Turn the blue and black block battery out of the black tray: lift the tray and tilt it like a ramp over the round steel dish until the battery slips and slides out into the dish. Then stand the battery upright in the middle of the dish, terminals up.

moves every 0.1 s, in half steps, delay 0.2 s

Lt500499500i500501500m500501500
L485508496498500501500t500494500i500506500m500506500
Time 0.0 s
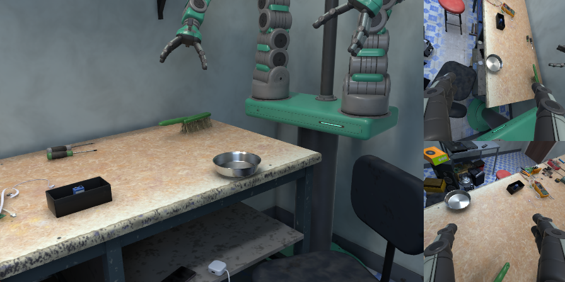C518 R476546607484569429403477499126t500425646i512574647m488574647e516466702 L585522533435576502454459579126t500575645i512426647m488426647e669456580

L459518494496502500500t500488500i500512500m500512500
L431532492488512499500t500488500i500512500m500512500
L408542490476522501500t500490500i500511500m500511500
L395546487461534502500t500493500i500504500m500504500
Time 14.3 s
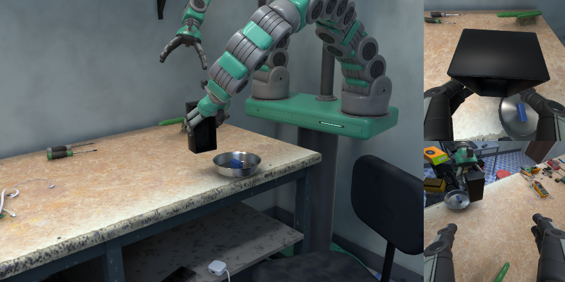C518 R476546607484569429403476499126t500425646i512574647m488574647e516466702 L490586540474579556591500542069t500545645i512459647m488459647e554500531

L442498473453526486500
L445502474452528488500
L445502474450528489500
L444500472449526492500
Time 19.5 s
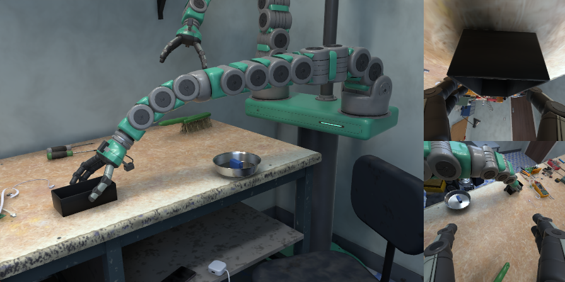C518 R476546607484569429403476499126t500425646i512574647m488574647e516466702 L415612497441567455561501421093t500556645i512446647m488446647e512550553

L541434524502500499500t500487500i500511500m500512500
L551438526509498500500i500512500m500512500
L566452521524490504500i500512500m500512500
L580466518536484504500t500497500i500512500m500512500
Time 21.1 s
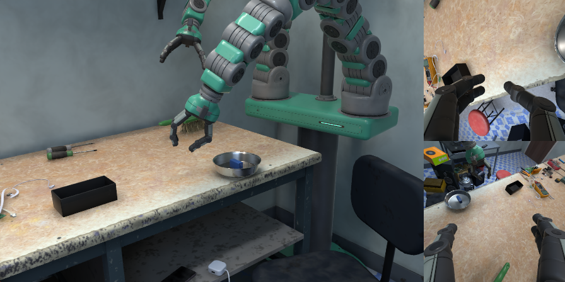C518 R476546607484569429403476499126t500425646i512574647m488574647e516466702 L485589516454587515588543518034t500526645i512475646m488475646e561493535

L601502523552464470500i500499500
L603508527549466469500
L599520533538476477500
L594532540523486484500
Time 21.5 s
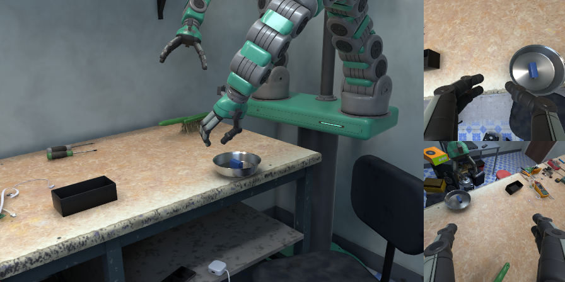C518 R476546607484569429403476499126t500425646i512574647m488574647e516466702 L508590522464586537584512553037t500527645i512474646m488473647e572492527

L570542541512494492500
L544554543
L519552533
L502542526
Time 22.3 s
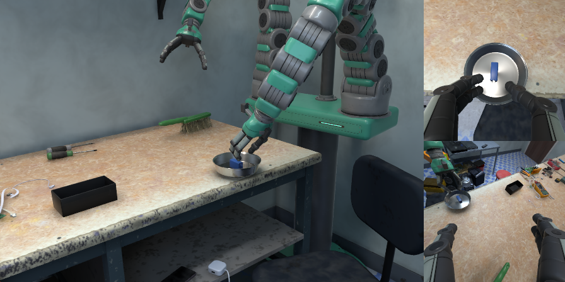C518 R476546607484569429403476499126t500425646i512574647m488574647e516466702 L523604535468584544581501559037t500527645i512473646m488473647e580497525

L491516509t500499500i500501500m500501500
L485532519t500498500
L485540523501502497500t500493498i500506499m500506499
L486536521t500499500i500501500m500501500
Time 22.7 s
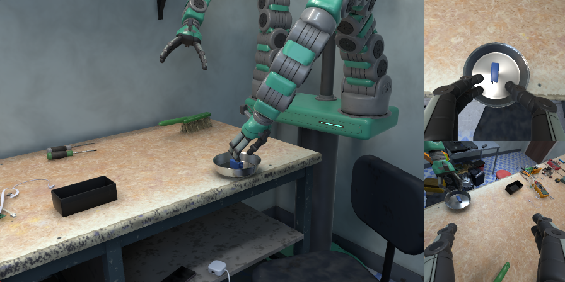C518 R476546607484569429403476499126t500425646i512574647m488574647e516466702 L521608537468584544581500559035t500526645i512474646m488474646e578500526

L488528517500500500500t500494499i500505499m500505499
L493520513t500502501i500499500m500499500
L496512506i500500501m500500501
Li500499501m500499501
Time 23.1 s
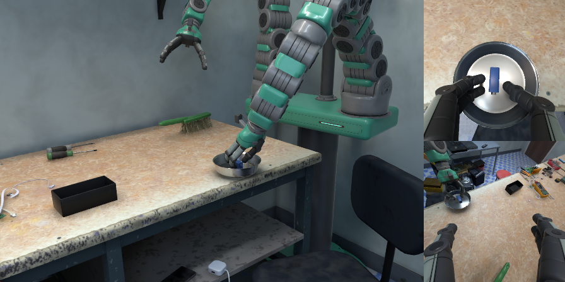C518 R476546607484569429403476499126t500425646i512574647m488574647e516466702 L519614541469584545581499558027t500522644i512477646m488477646e574505526

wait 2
Lt500496500i500505500m500506500
hold
Lt500496500i500505500m500506500
Lt500496501i500505500m500506500
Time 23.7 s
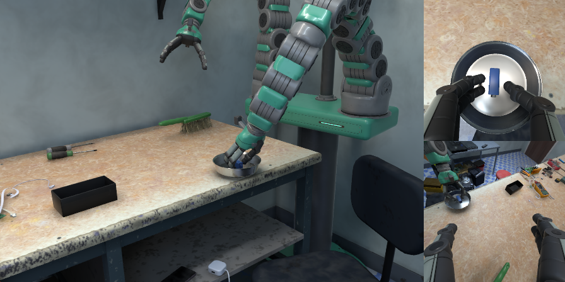C518 R476546607484569429403476499126t500425646i512574647m488574647e516466702 L519615541469584544581500558027t500523645i512478647m488479647e574505526

Lt500496501i500505500m500506500
Lt500495500i500505500m500506500
Lt500494500i500506500m500506500
Lt500499500i500503500m500501500
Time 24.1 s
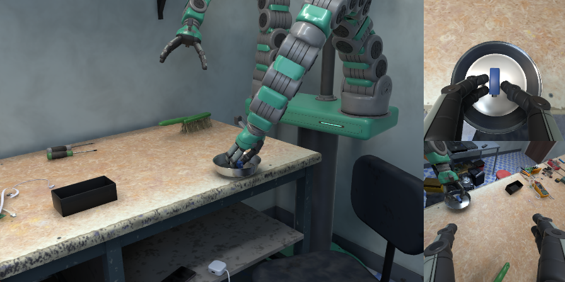C518 R476546607484569429403476499126t500425646i512574647m488574647e516466702 L519615541469584544581500558016t500518646i512484647m488485647e574505526

Lt500494498i500504498m500505498
Lt500489495i500507496m500508496
Lt500485493i500510495m500511495
hold
Lm500511495
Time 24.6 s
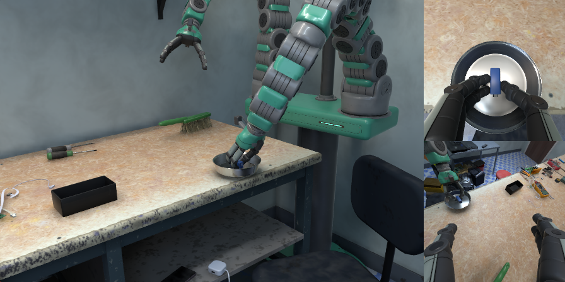C518 R476546607484569429403476499126t500425646i512574647m488574647e516466702 L519615541469584544581500558013t500516646i512486646m488487647e574505526

Lt500487495
hold
hold
hold
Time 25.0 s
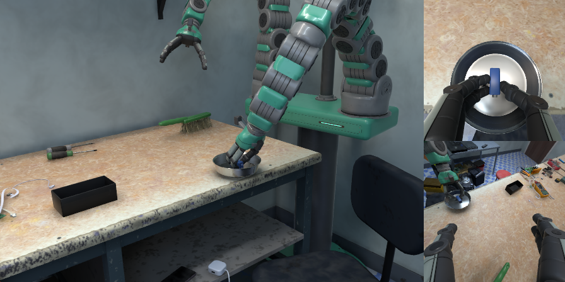C518 R476546607484569429403476499126t500425646i512574647m488574647e516466702 L519615541469584544581500558012t500516645i512486646m488487647e574505526

hold
L498500501
hold
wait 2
L500480500502498499500
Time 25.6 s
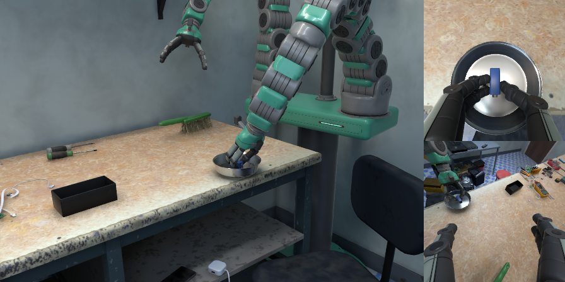C518 R476546607484569429403476499126t500425646i512574647m488574647e516466702 L518615541469584544581500558012t500516645i512486646m488487647e573505526

L500460500504490496500
L499460498516468483500
L499470498530448471500
L500480500538440463500
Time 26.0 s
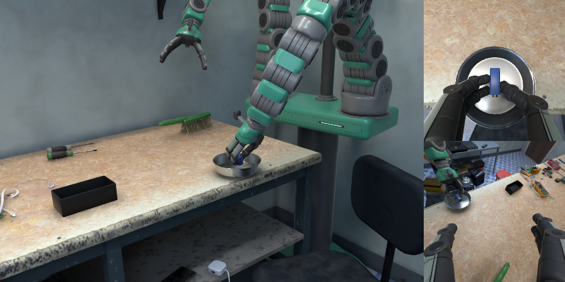C518 R476546607484569429403476499126t500425646i512574647m488574647e516466702 L518609541468583545574492567012t500516645i512486646m488487647e574500527

L500488500538438461500
L500492500538438459500
L499496498538438459500
L501500497538440456500
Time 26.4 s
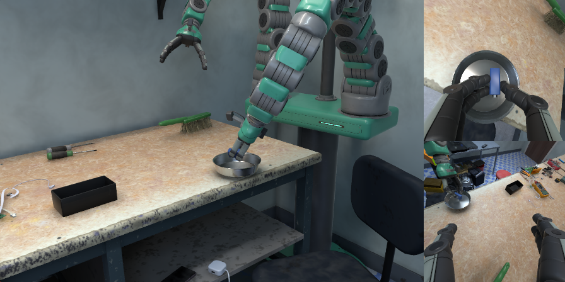C518 R476546607484569429403476499126t500425646i512574647m488574647e516466702 L519605541469578554530455584012t500516645i512486646m488487647e572501525

L503502501540442455500
L501502502539442454500
L500500500538444452500
L500500500538446450500
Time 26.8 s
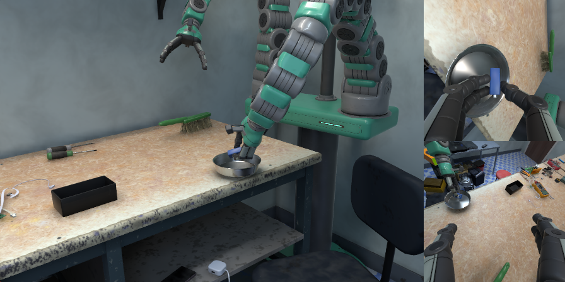C518 R476546607484569429403476499126t500425646i512574647m488574647e516466702 L519605541468572562475431568012t500516645i512486646m488487647e571505522

L499502498537446448500
L500502500537448448500
L501504502538450445500
L500506500537450444500
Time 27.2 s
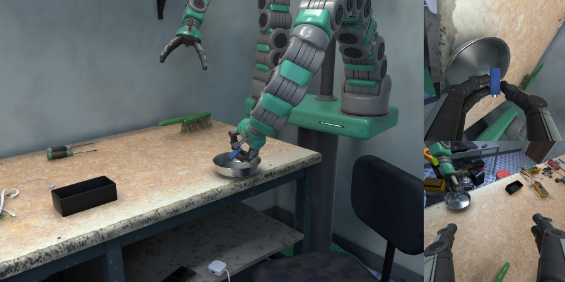C518 R476546607484569429403476499126t500425646i512574647m488574647e516466702 L519605541469566568429436530012t500516645i512486646m488487647e570509518

L500506500537452444500
L500506500537456444500
L501506497533458445500
L500506500529466454500
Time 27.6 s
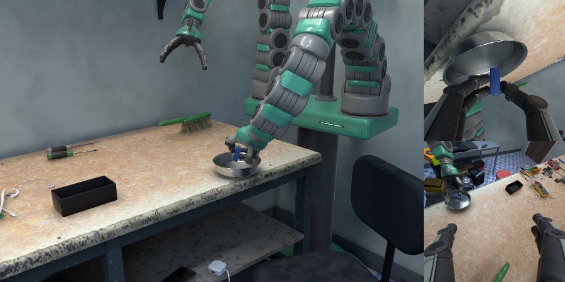C518 R476546607484569429403476499126t500425646i512574647m488574647e516466702 L519606542470559575406470486012t500516645i512486646m488487647e569515514

L501506502522474464500
L500504500513486480500
L499500498504496494500
hold
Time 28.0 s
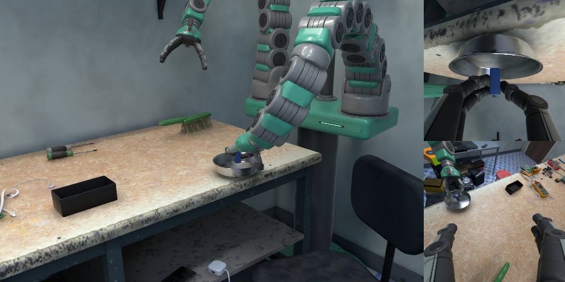C518 R476546607484569429403476499126t500425646i512574647m488574647e516466702 L519608542470554578406499465012t500516645i512486646m488487647e569519511

hold
L500510500494500501500
L502520499487500502500
L503522501
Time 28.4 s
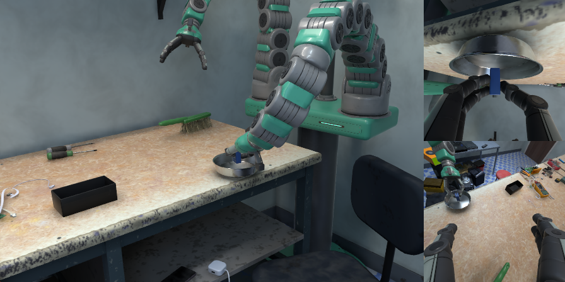C518 R476546607484569429403476499126t500425646i512574647m488574647e516466702 L519608542470556577406499465012t500516645i512486646m488487647e568519512

L500518500
L499510498
hold
hold
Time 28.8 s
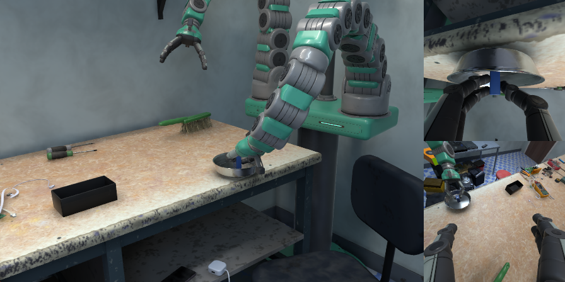C518 R476546607484569429403476499126t500425646i512574647m488574647e516466702 L519612542470558576406497465012t500516645i512486646m488487647e568520512

L500500500t500493497i500505498m500506498
Lt500500501i500501500m500501500
Lt500501500i500499500m500499500
Lt500501500i500498500m500498500
Lt500502499i500498500m500498500
Li500497500m500497500
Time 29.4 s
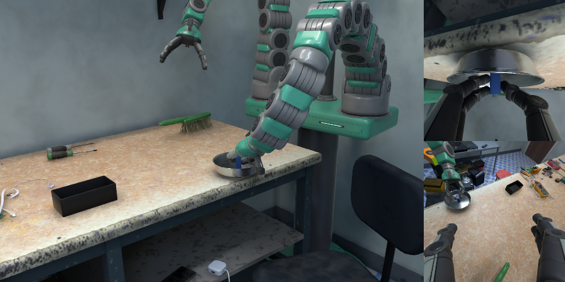C518 R476546607484569429403476499126t500425646i512574647m488574647e516466702 L519612541470558575406497465016t500518646i512485647m488486647e568520512

Lt500507500i500493500m500492500
Lt500506500
hold
hold
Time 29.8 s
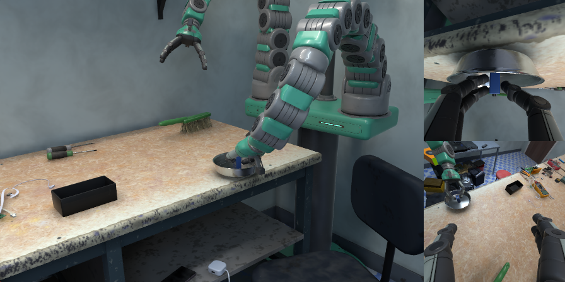C518 R476546607484569429403476499126t500425646i512574647m488574647e516466702 L519612541470558575406497465025t500522646i512480647m488480647e568520512

Li500499500
hold
L502492495
L505480484
L512466470
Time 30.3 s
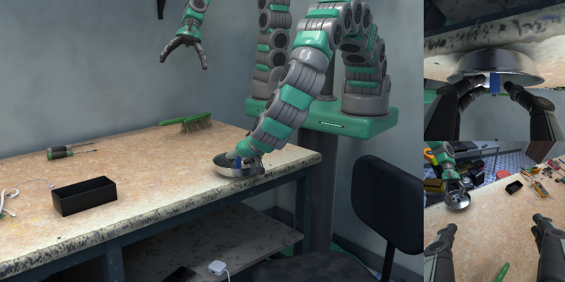C518 R476546607484569429403476499126t500425646i512574647m488574647e516466702 L519612541470558575406497465031t500525646i512477647m488477647e568520512

L516450461
L518438455t500505500i500494500m500494500
L520432450500500500500t500511500i500489500m500489500
L520432450t500515500i500484500m500484500
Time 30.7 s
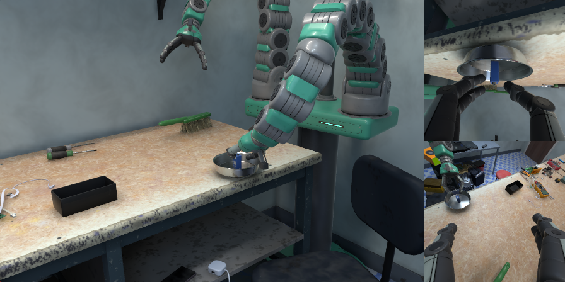C518 R476546607484569429403476499126t500425646i512574647m488574647e516466702 L521603535470559575406497465031t500525646i512477647m488476647e573513510

L517436458t500513500i500487500m500487500
L515446463
L512454470
L507470479
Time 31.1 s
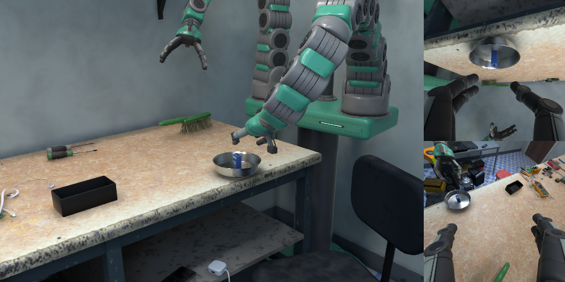C518 R476546607484569429403476499126t500425646i512574647m488574647e516466702 L526589525470559575407497465061t500540646i512461647m488461647e580506507

L504486494
hold
hold
hold
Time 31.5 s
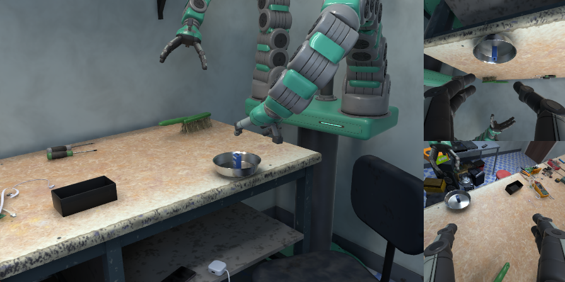C518 R476546607484569429403476499126t500425646i512574647m488574647e516466702 L527583521470559575406497465065t500542646i512459647m488459647e581504506

hold
hold
hold
hold
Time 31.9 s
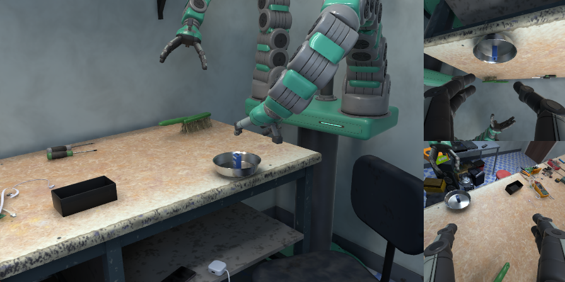C518 R476546607484569429403476499126t500425646i512574647m488574647e516466702 L527583521470559575406497465065t500542646i512459647m488459647e581505506

hold
hold
hold
hold
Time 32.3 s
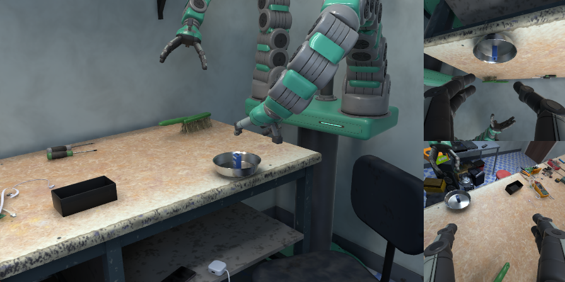C518 R476546607484569429403476499126t500425646i512574647m488574647e516466702 L527583521470559575406497465065t500542646i512459647m488459647e581505506

done
